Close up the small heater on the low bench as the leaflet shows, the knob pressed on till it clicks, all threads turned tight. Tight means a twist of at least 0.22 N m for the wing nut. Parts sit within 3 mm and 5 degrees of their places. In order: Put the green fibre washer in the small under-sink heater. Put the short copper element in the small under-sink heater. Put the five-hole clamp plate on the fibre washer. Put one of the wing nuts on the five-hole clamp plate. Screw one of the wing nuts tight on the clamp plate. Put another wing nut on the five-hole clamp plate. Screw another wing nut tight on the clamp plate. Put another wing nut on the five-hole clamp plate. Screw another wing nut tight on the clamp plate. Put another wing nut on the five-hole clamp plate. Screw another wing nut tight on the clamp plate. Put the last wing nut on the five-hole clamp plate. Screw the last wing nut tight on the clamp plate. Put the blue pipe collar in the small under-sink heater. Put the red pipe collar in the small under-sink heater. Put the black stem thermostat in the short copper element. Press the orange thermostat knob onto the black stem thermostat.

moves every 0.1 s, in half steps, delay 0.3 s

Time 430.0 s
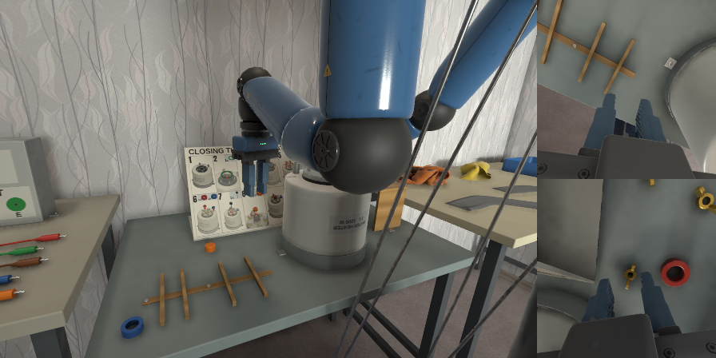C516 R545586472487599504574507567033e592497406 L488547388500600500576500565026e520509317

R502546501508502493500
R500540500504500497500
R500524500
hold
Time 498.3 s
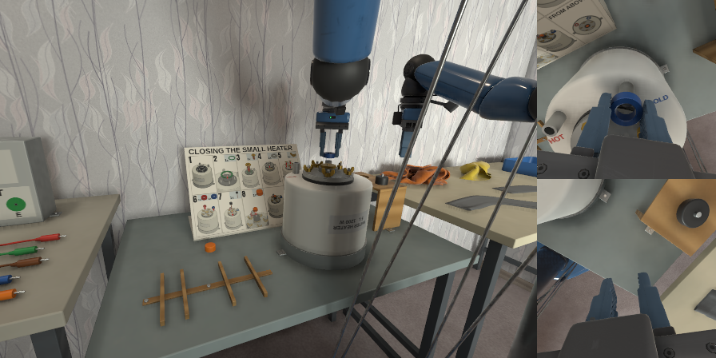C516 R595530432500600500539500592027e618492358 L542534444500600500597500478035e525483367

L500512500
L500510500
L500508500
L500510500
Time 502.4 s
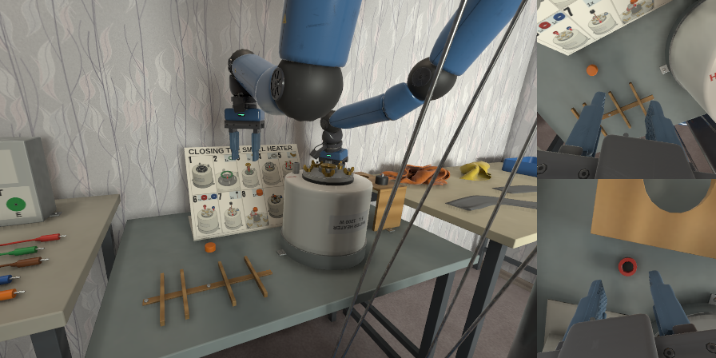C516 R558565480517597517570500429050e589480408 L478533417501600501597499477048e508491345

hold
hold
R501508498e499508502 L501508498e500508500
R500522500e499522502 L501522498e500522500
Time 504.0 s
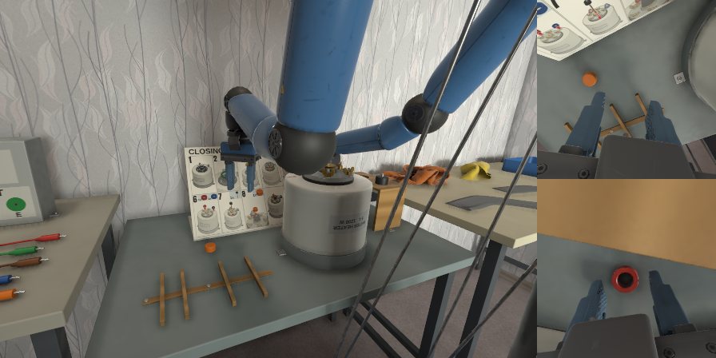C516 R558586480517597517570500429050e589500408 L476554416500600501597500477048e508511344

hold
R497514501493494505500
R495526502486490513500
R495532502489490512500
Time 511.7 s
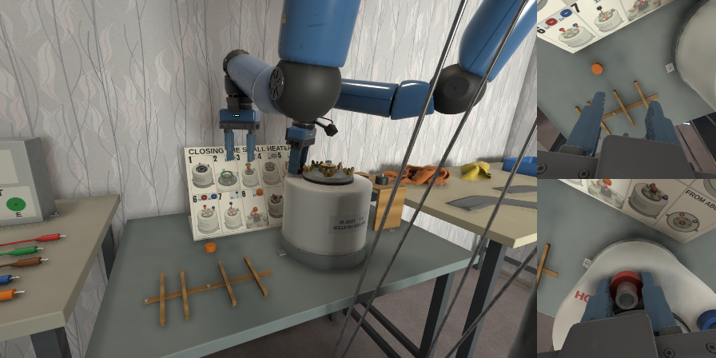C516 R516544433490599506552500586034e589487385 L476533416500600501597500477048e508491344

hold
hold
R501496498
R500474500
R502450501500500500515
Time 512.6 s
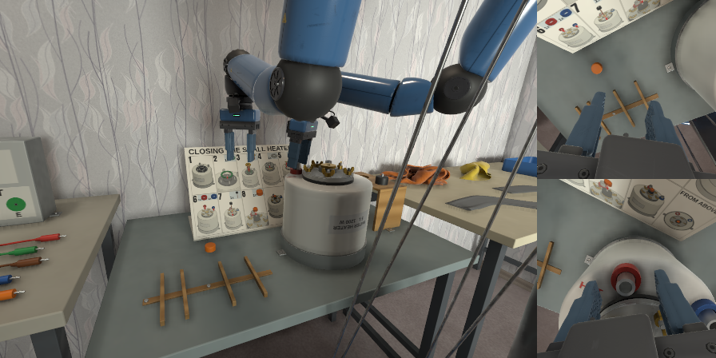C516 R518535433489599507553500585062e590488385 L476533416500600501597500477048e508491344

R614496542509518512500
R616498543509518512500
R613502543509516512500
R610506544510514510500
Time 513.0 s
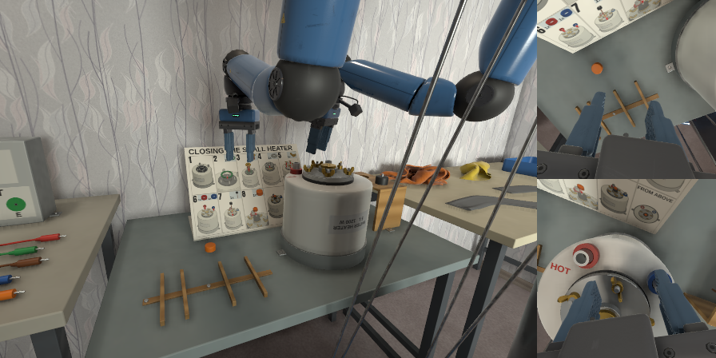C516 R534529440484598514560499580062e600491381 L476533416500600501597500477048e508491344

R609516542510512508500
R608526541506510506500
R608538541503506504500
R607546538
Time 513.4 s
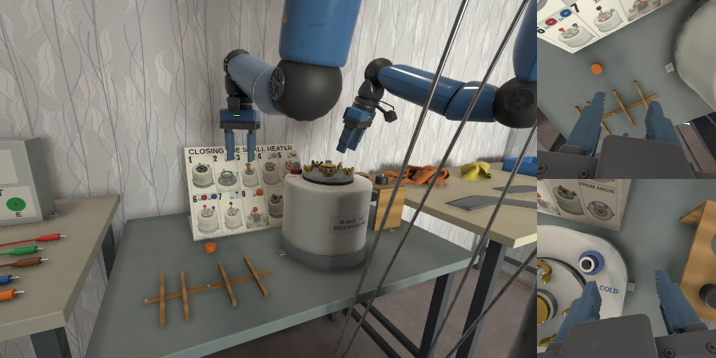C516 R559530450477595522569499572062e613493372 L476533416500600501597500477048e508491344

R603550536
R594550533
R564546524
R534538514
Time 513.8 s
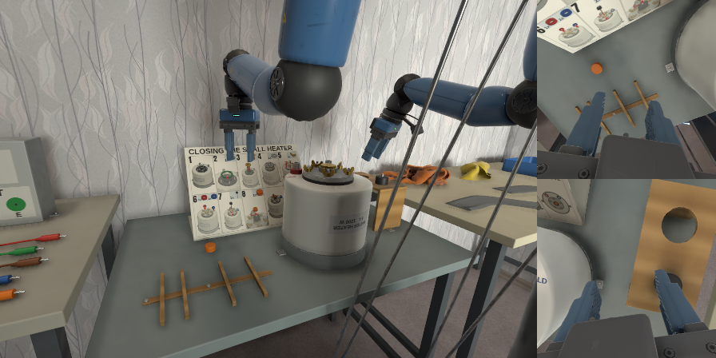C516 R583538458475594525572501570062e616493366 L476533416500600501597500477048e508491344

R513522505
hold
hold
hold
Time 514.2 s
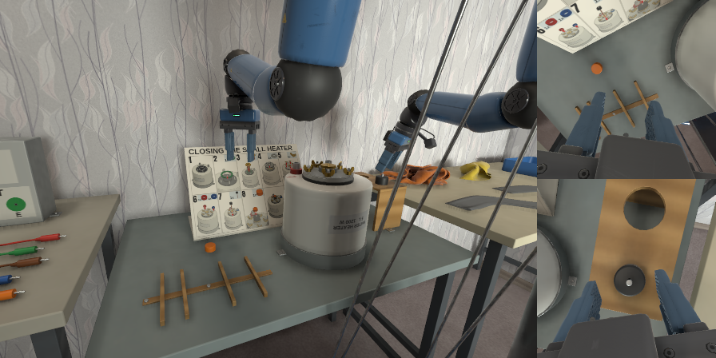C516 R595547462475594525571500570062e615493368 L476533417500600501597500477048e508491344

R501520503
R501542503
R499546502
R500538500
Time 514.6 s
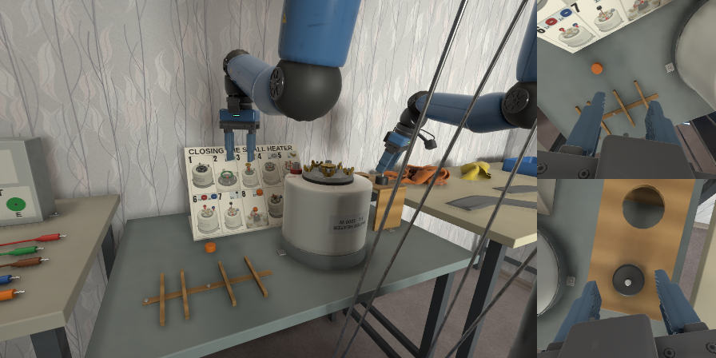C516 R595548462476594525572500570062e615493368 L476533416500600501597500477048e508491344

R501522498
hold
hold
R500500500502500501468
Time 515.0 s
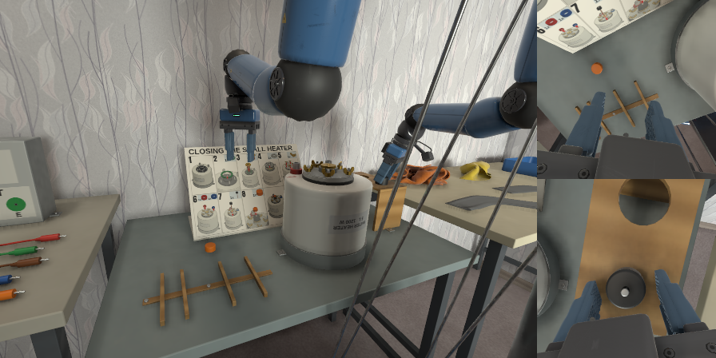C516 R595557463476594525572500570062e615493369 L476533417500600501597500477048e508491344

hold
hold
hold
hold
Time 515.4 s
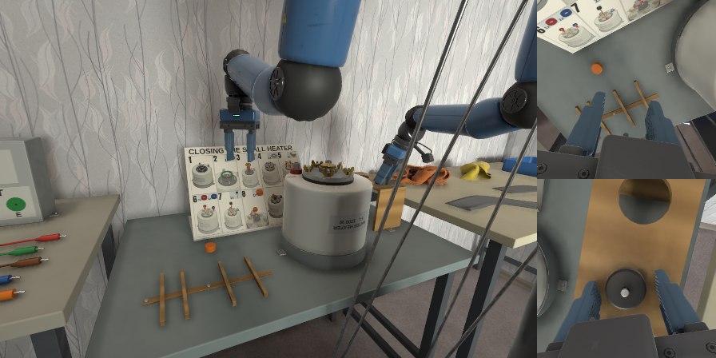C516 R595558463475593526572500570057e615493368 L476533416500600501597500477048e508491344

hold
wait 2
R500478500 L493518496501500498497
R500456500 L483542493503498499500
R498434499 L472566489504498500500
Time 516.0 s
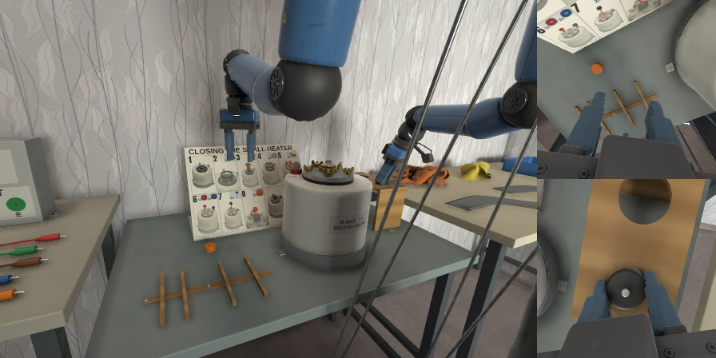C516 R595558463475593526572500570040e615493368 L476533416500600501597500477048e508491344

R498416499 L462586486505498498500
R498404499 L458598486507498499500
R498398499 L458600486507498499500
R495396497 L458600486507498499500
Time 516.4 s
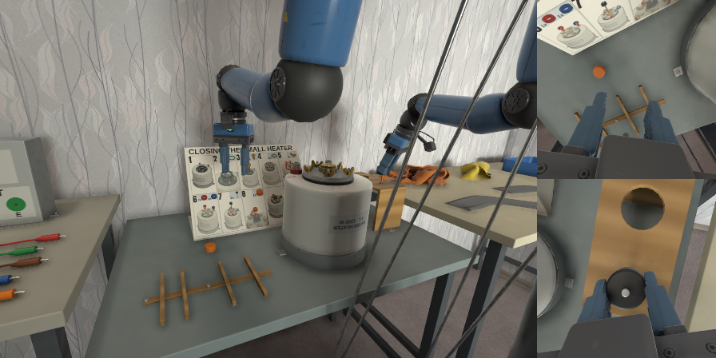C516 R595547463475593526572500570040e615493368 L472544415501600503597500478045e508491343

R487400491 L458600486507498499500
R457412470 L459598487506498501500
R428424449 L461590488506498501500
R413432439 L474568490
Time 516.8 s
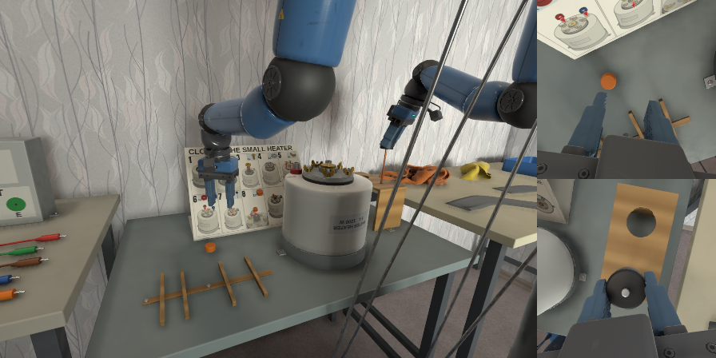C516 R594524462476593526572499570040e615493370 L462567412503600508598499479045e505491342

R408438434 L487544495
R407446433 L496522498502500501500
R405458432 L500506500
R400476429
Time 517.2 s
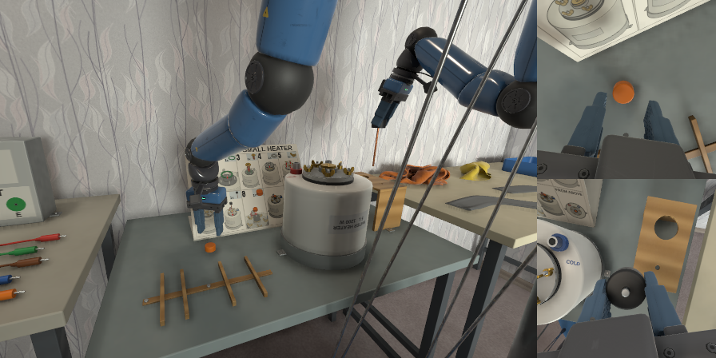C516 R579507451476594526572499570040e615493370 L455585409503599511598499480045e499489348

R396492427
R397498426
R402502428
R423502444
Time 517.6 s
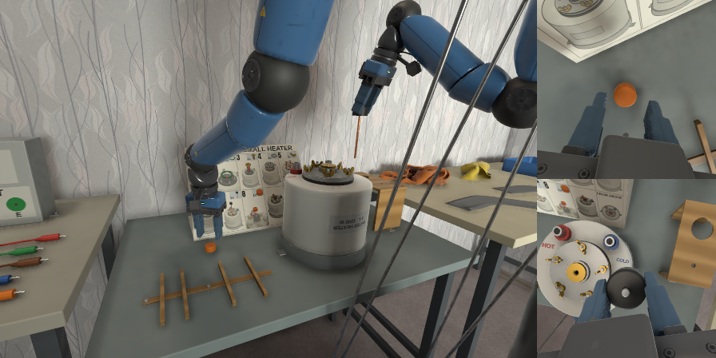C516 R557500435476593526572499570040e613493371 L455587409502599512598500480045e497488349

R447502464
R473502483
R494500494
hold
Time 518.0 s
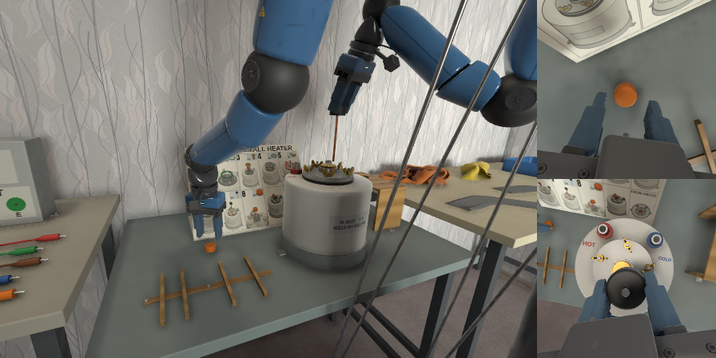C516 R539500422476593526572499570040e608493373 L455587409502599512598500480045e498488349

hold
hold
R498504499
R498510499498502499500
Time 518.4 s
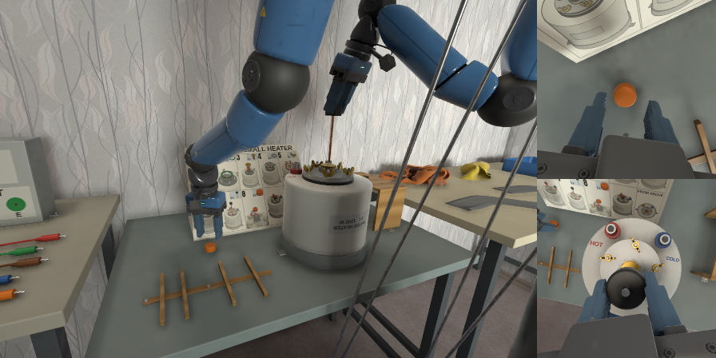C516 R537500420475593526572500570040e607492373 L455587409502599512598500480045e498488349

R500512500
R500510500
R501510498
R501510498
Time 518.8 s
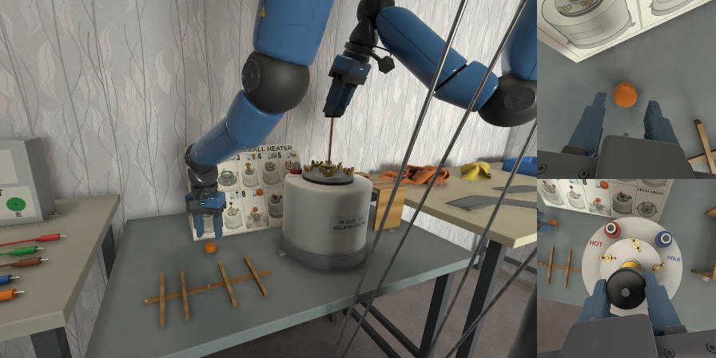C516 R537501420476594525572500569040e607492373 L455587409502599512598500480045e498488349

R501510498
R500508500
hold
hold
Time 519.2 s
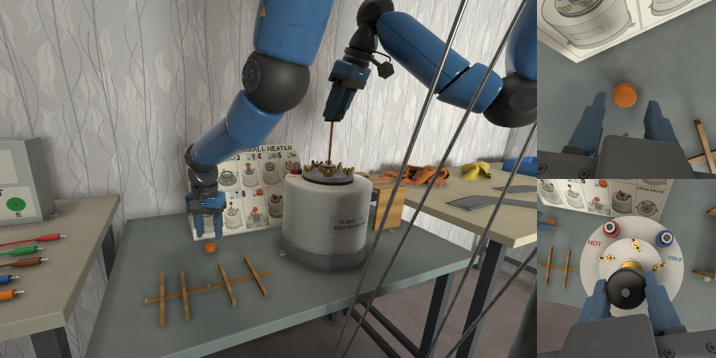C516 R537504420476594525572500569040e609493372 L455587409502599512598500480045e498488349

hold
R501518498
R501538498
R500550500
R500554500
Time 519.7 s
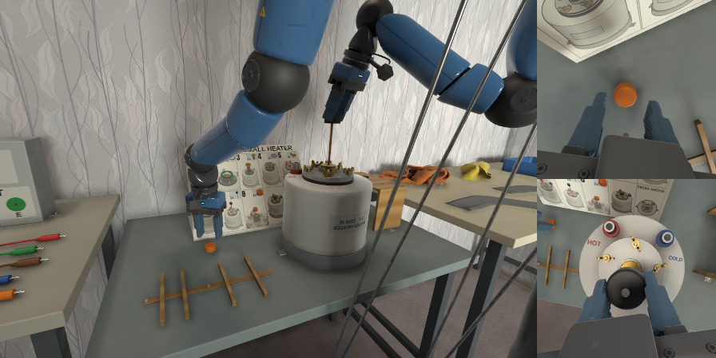C516 R537505420476594525572500569040e609493372 L455587409502599512598500480045e498488349

R503556499
R500556500
R500556500
R500554500
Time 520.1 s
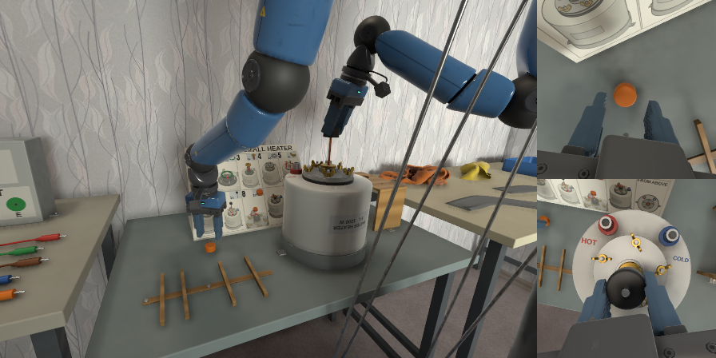C516 R537515420476594525572500569040e614493369 L455587409502599512598500480045e498488349

R501542498
R501528498
R500518500
R500514500
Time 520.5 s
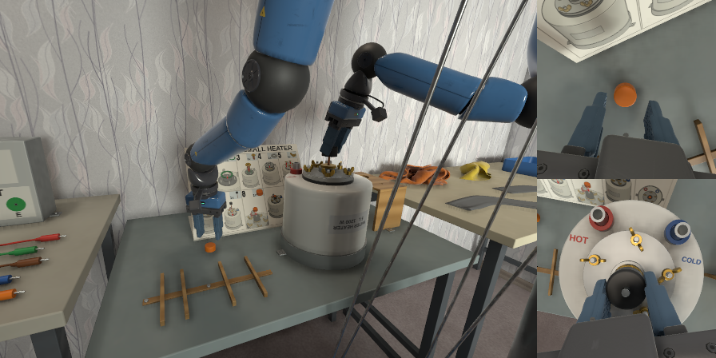C516 R537530420476594525572500569040e618493366 L455587409502599512598500480045e498488349

hold
hold
R501502498500500500520 L499520502
L498542504
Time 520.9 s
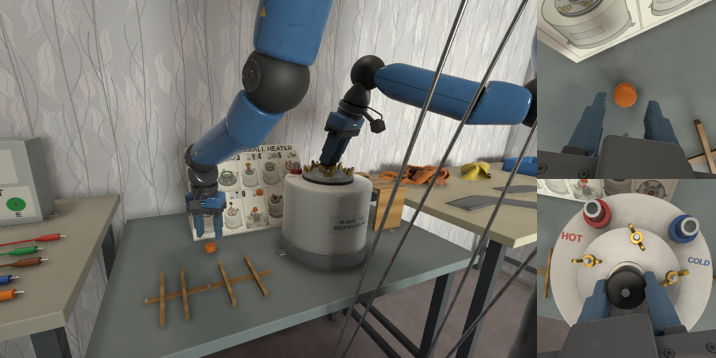C516 R537533420476594525572500569040e619493366 L455587409502599512598500480045e498488349

R500500500 L498546504
R502498501 L499538502500500500475
R502478501 L500522500
R501458498
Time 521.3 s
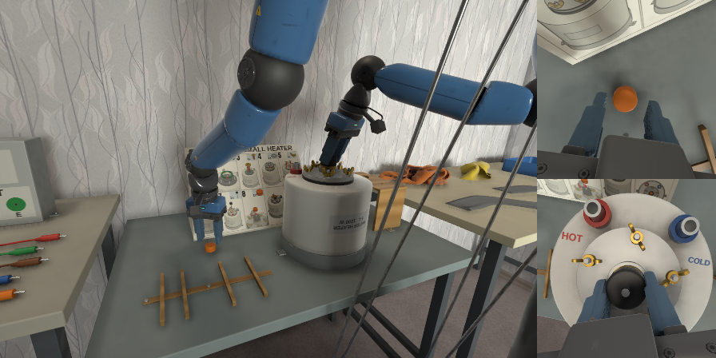C516 R537533420476594525572500569040e619493366 L455591410503599512598500480045e495487352

R499452497
R500456500 L501498498
R500474500
hold
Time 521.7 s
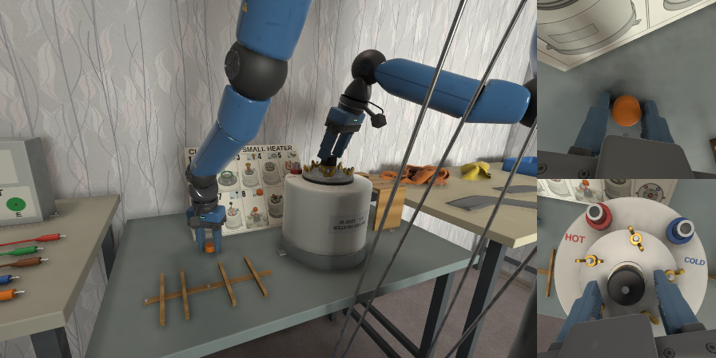C516 R537529420476594525572500569060e618493366 L455597410503599512598500480030e490483358

hold
R519496508 L502476501
R539492517 L509450500
R558490523 L530432503
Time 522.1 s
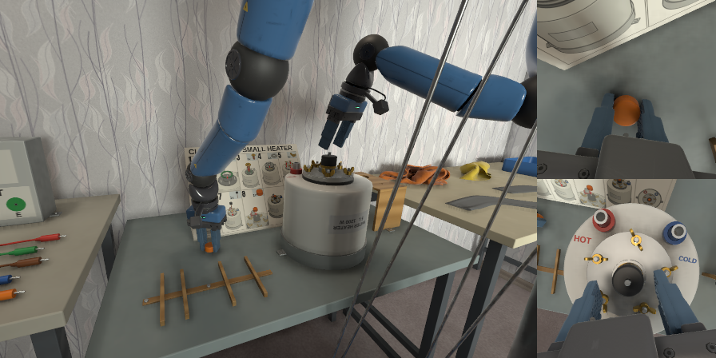C516 R537523420476594525572500569060e617493367 L455597410503599512598500480029e490484358

R572488528 L550422504
R583490532 L561416506
R594494537 L570410509
R598500542501500498500 L575404509
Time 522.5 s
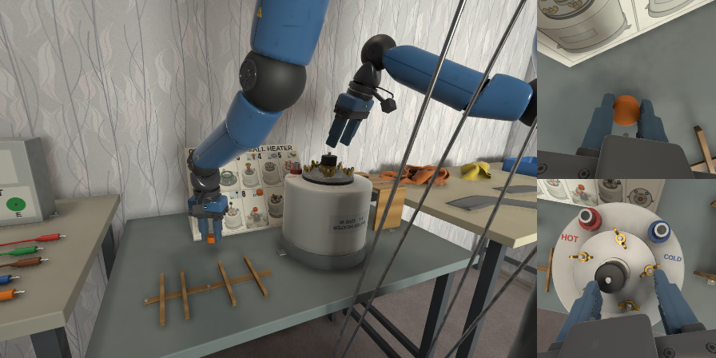C516 R546521424476594525572500569060e621493363 L459585411502599512598500480029e502490346

R600506543 L575402509
R599508540 L577402510
R594508540 L578402511
R579508534 L578402511
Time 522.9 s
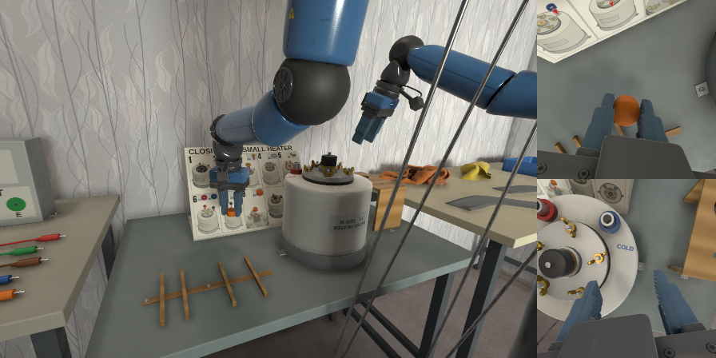C516 R565520432475594525572500569060e624492357 L473567412502599512598501480029e510492337

R559508525 L577402510
R535506515 L578404511
L583408511
L594422512
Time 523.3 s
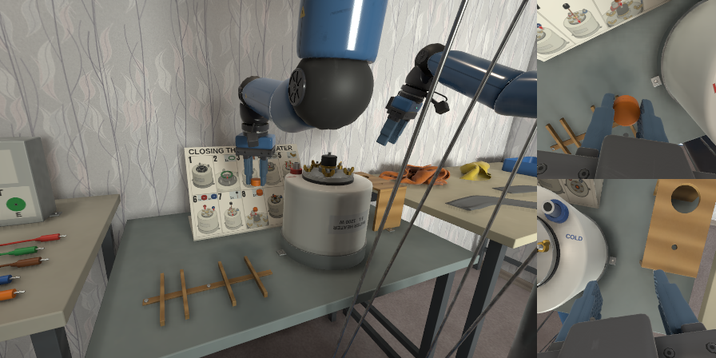C516 R586522441475594525572500570060e619491352 L492543414502599512598501480029e514493331

L606444515
R500498500 L617466516
L618484517
L600500513
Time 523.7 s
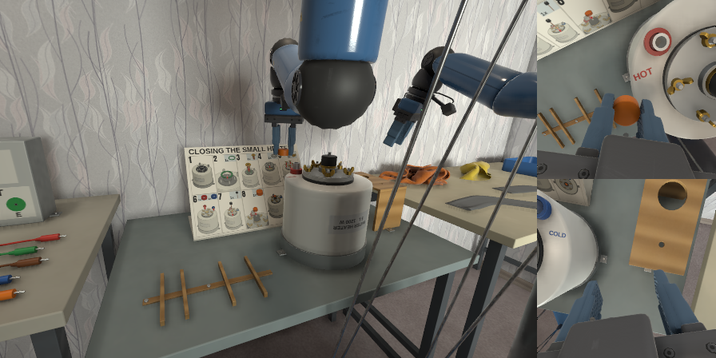C516 R589523442476594525572500569060e618491352 L508526417502599512598501480029e515493334

L568510510
L538510505
L515504501
hold
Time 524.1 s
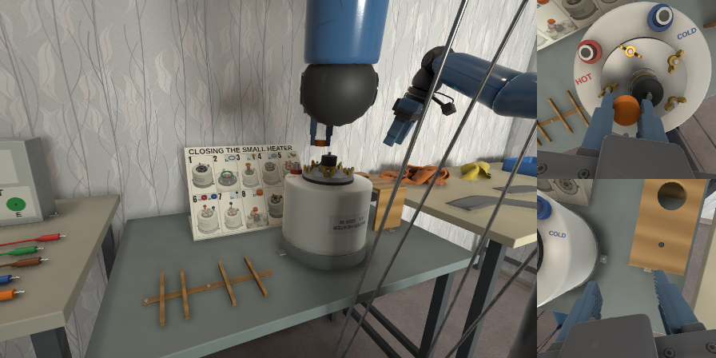C516 R589522442476594525572500569060e618491353 L532522420502599512598501480029e518492339

hold
hold
L502502501
L502506501
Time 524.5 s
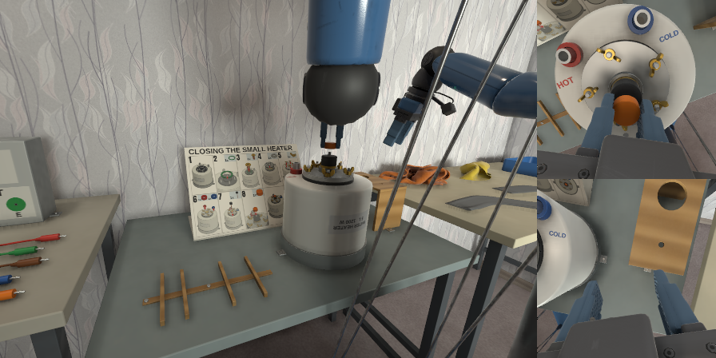C516 R589522442476594525572500569060e618491353 L537523420502599512598500480029e519492340

L500510500
L498510499
L498510499
L500510500
